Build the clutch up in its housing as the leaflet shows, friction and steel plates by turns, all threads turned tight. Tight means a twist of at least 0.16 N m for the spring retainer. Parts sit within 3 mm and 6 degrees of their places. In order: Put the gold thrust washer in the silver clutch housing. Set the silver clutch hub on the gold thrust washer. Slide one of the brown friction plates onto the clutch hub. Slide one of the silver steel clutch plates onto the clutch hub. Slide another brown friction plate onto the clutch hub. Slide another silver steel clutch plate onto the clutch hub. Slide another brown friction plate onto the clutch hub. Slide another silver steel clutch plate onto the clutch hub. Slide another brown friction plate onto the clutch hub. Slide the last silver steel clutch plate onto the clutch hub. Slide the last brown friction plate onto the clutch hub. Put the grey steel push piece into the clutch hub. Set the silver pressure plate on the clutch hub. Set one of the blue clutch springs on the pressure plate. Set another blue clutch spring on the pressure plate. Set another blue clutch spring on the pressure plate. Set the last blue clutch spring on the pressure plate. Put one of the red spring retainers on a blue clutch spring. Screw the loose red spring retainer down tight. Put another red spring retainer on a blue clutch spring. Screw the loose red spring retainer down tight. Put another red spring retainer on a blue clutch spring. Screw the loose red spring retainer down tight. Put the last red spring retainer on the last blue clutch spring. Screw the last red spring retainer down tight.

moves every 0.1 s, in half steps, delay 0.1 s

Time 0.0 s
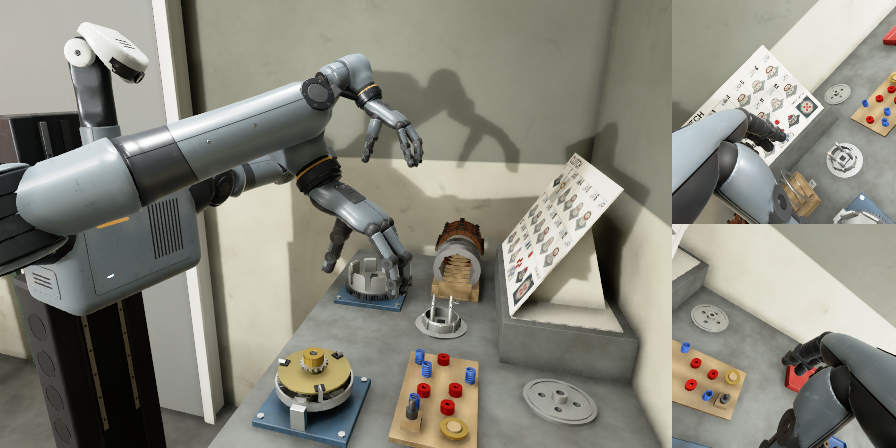C517 R512561397499600500586500450096t517487622i529606624m506607625r482607621e425525349 L533538506500600500414500550096t517513622i529394623m506393625r482393621e463550563

hold
R500496500 L500496500
R500486500e500486500 L500486500e500486500
R500472500e500470500 L500470500e500472500
R499458502e500460500 L498458499e500460500
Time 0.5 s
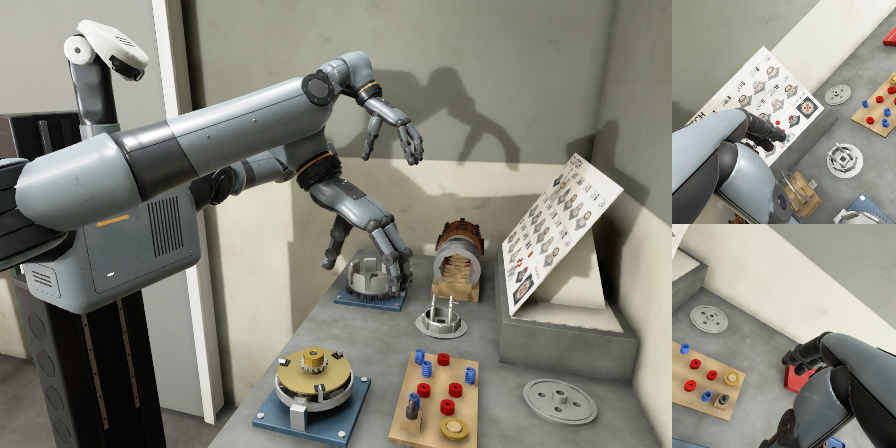C517 R512559397499600500586500450096t517487622i529606624m506607625r482607621e425524349 L533536506500600500414500550096t517513622i529394623m506393625r482393621e463549563

R497450500e500456500 L497450500e501454498
R498448499e500452500 L499446502e501450498
R500450500e500452500 L500450500e501452498
R500452500e500454500 L501454498e500454500
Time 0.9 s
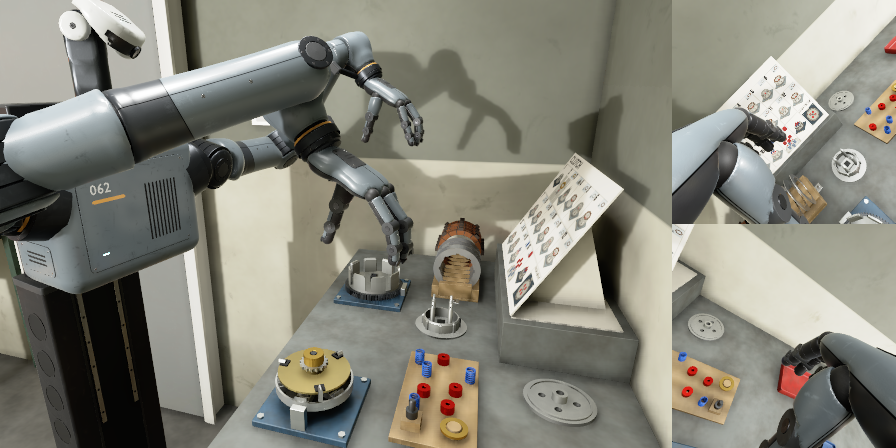C517 R512548397500600500586500450096t517487622i529606624m506607625r482607621e425515349 L533525506500600500414500550096t517513622i529394623m506393625r482393621e463539563

R500456500e500456500 L500458500e499456502
R500458500e500456500 L500456500e500456500
R500456500e500456500 L498456499e500456500
R500456500e500456500 L498456499e500456500
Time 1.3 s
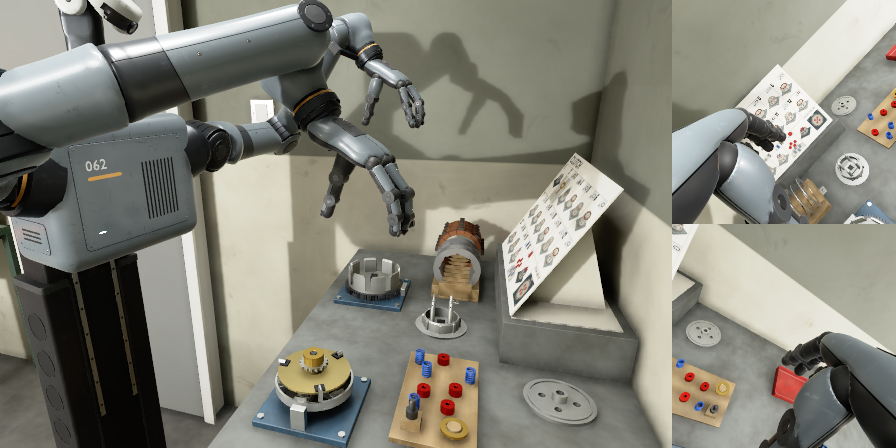C517 R512537397499600500586500450096t517487622i529606624m506607625r482607621e425502349 L533514506500600500414500550096t517513622i529394623m506393625r482393621e464526563

R498458499e500458500 L500458500e500458500
R500460500e500458500 L500458500e500460500
R500464500e500460500 L500464500e497462500
R500476500e500470497 L500476500e496472502
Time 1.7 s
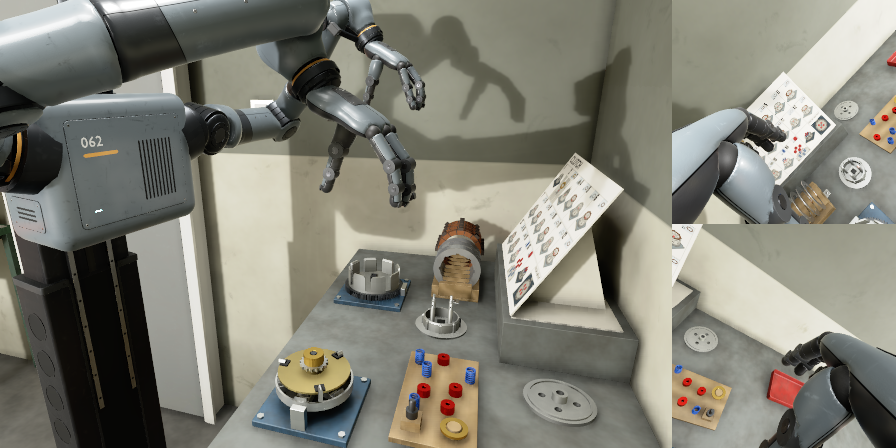C517 R512530397499600500586500450096t517487622i529606624m506607625r482607621e425495349 L533506506500600500414500550096t517513622i529394623m506393625r482393621e464519563

hold
hold
R500500500
L500498500
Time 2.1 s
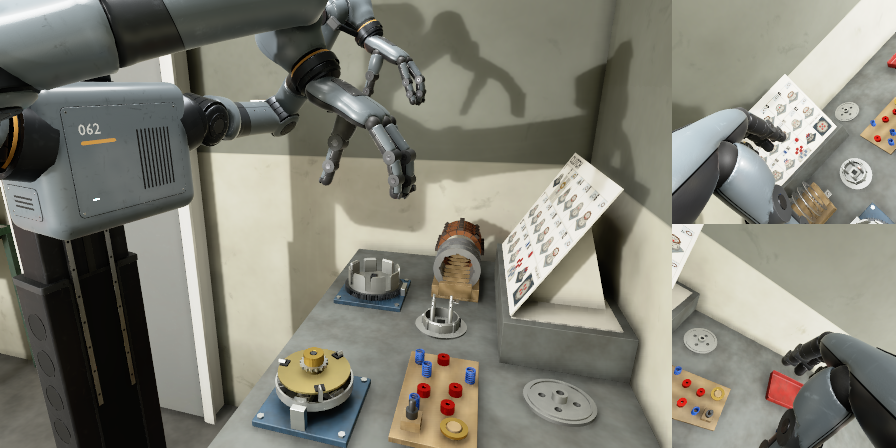C517 R512528397499600500586500450096t517487622i529606624m506607625r482607621e425492349 L533505506500600500414500550096t517513622i529394623m506393625r482393621e463516563

hold
hold
L500502500
L506510499499498502500
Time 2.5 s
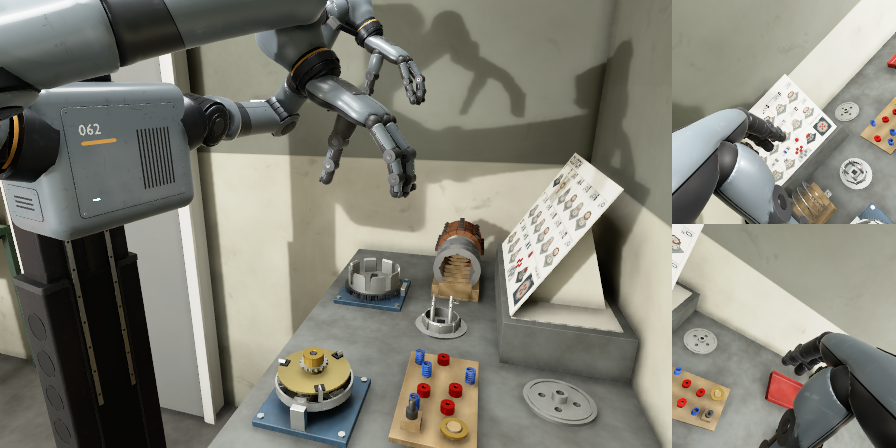C517 R512528397499600500586500450096t517487622i529606623m506607625r482607621e425492349 L533505506500600500414500550096t517513622i529394623m506393625r482393621e463516563

L512524497500494503500e505512497
L517538495501492506500e511524493
L520548491501492506500e512530492
L522558485501490506500e509532492
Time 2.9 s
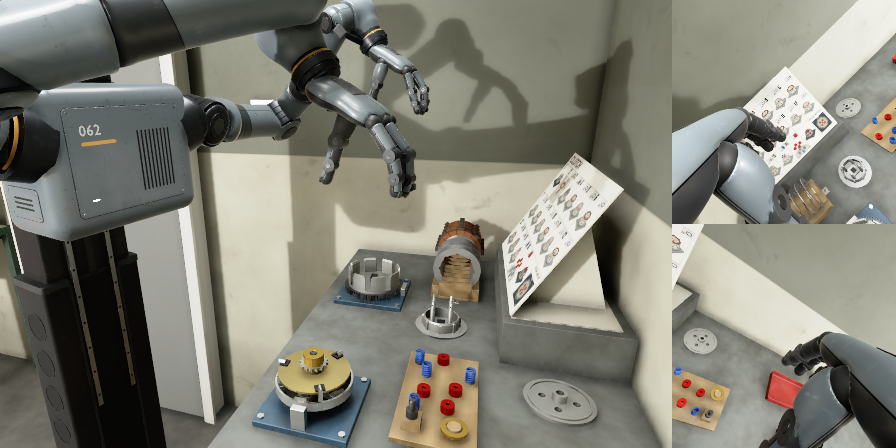C517 R512528397500600500586500450096t517487622i529606624m506607625r482607621e425492349 L535511505497600500411497546096t517513622i529394623m506393625r482393621e464519563

L523570477499490507500e513538487
L522578466499490507500e518544481
L522584453501490506500e522548476
L517588440503494505500e522552472
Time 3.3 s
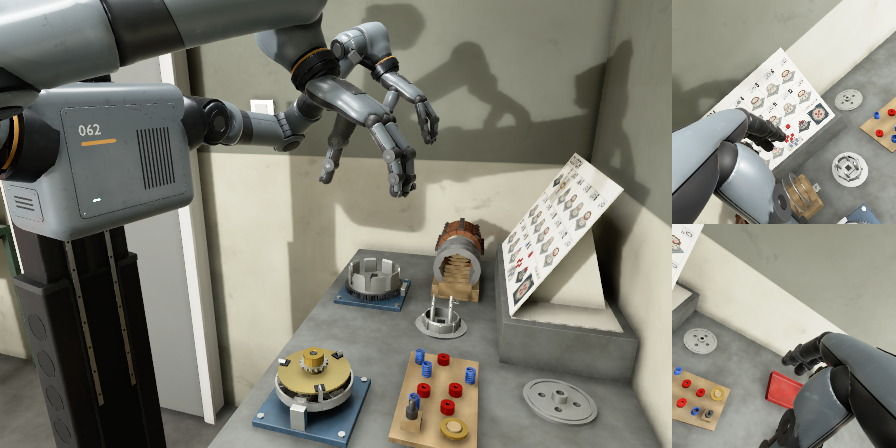C517 R512527397500600500586500450096t517487622i529606624m506607625r482607621e425492349 L540527499491600499408492540096t517513622i529394623m506393625r482393621e467527560

L510588426502496504500e526552464
L502584414500500503500e527550460
L492580401502502501500e529548457
L484574392501504498500e530548450
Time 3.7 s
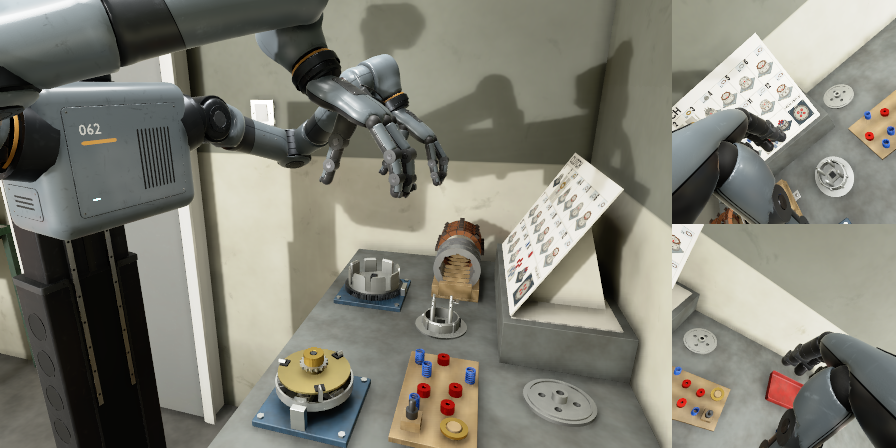C517 R512528397499600500586500450096t517487622i529606624m506607625r482607621e425492349 L541545482488599501408488538096t517513622i529394623m506393625r482393621e473537552

L474564385501508496500e530542447
L465554383499512494500e527536447
L457546384499514494500e525532446
L449536390498514493500e524528445
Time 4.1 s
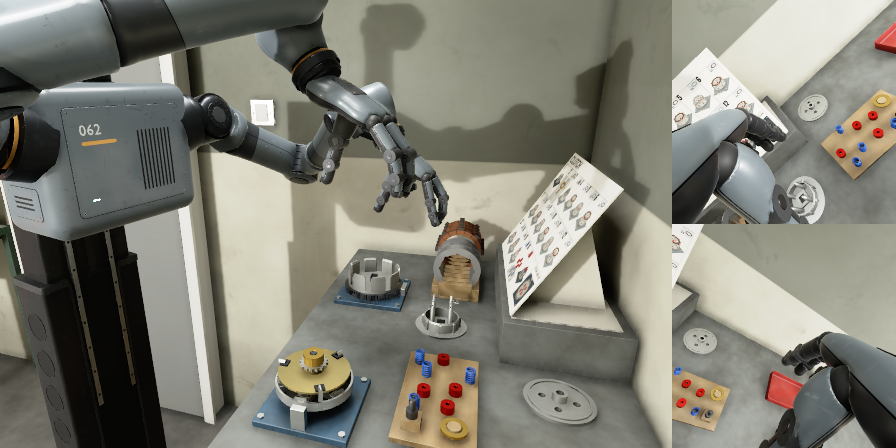C517 R512528397499600500586500450096t517487622i529606623m506607625r482607621e425492349 L535559457491600503411490544096t517513622i529394623m506393625r482393621e480546541

L447528399496514492500
L449522410496514492500
L451516423496512492500
L456510437497510495500
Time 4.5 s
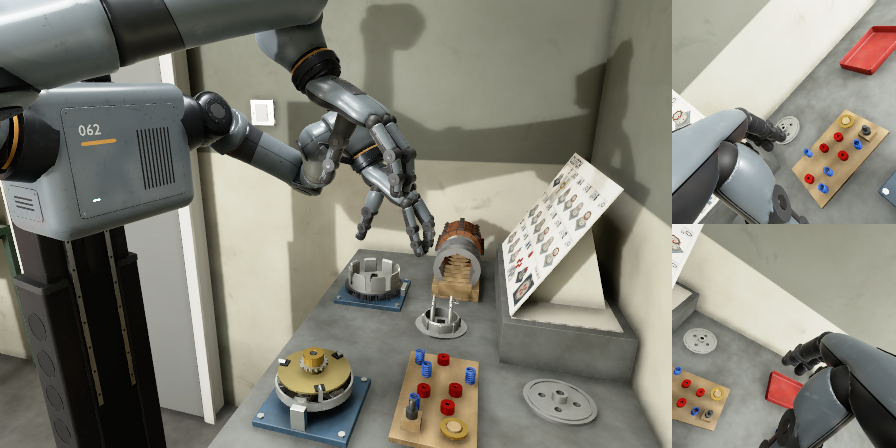C517 R512528397499600500586500450096t517487622i529606624m506607625r482607621e425492349 L524564436497600502415496553096t517513622i529394623m506393625r482393621e484551530

L463506453498510496500e510504477
L474504469498506496500e507500488
L487502484497504498500
hold
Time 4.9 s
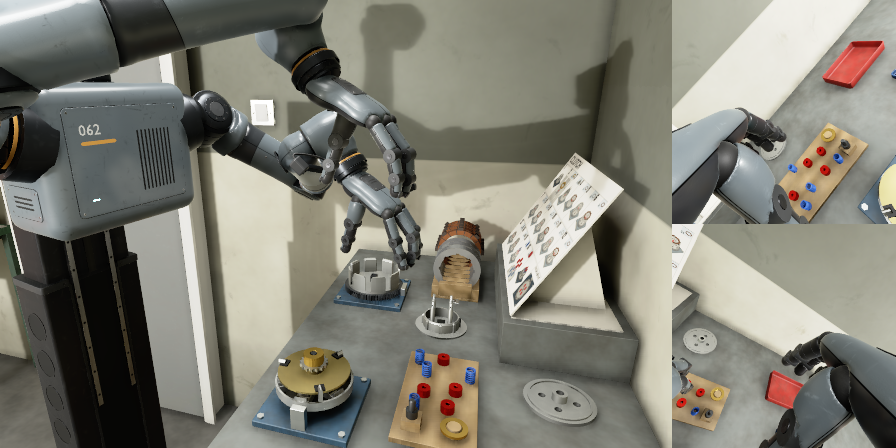C517 R512528397499600500586500450096t517487622i529606623m506607625r482607621e425492349 L517566427500600500418500558096t517513622i529394623m506393625r482393621e487553524

L500500500
hold
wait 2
B500500504
B500500512
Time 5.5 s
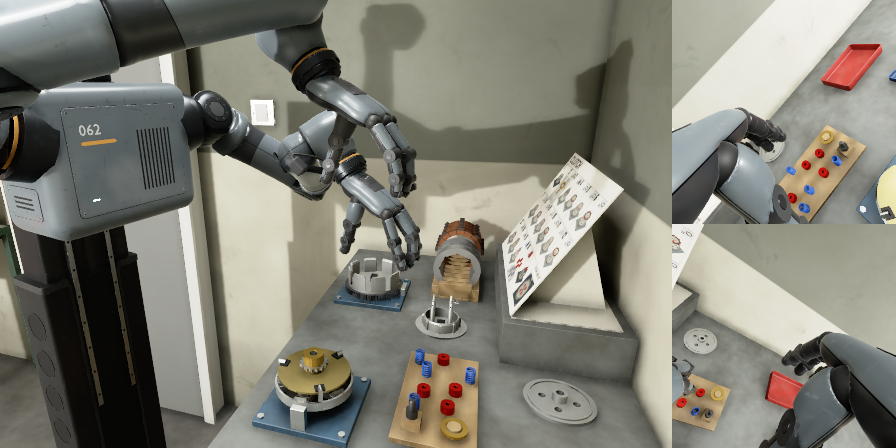C517 R512528397499600500586500450096t517487622i529606623m506607625r482607621e425492349 L517566426500600500419500558096t517513622i529394623m506393625r482393621e486553524

B500500521
L500500503 B500500529
R502500504 B500500536
L500500503 B500500543
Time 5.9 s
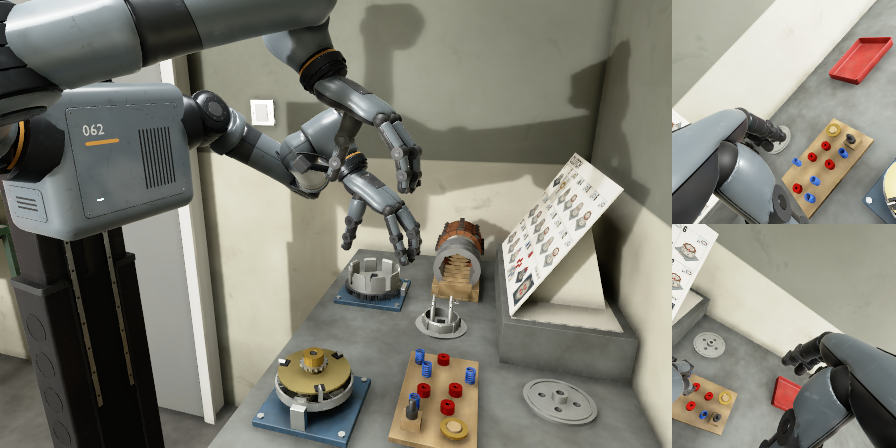C517 R515528403500600500589500454096t517487622i529606623m506607625r482607621e431492351 L519566433500600500416500554096t517513622i529394623m506393625r482393621e483553529

R500498503 B500500549
B500500555
B500500560
R499500502 B500500566
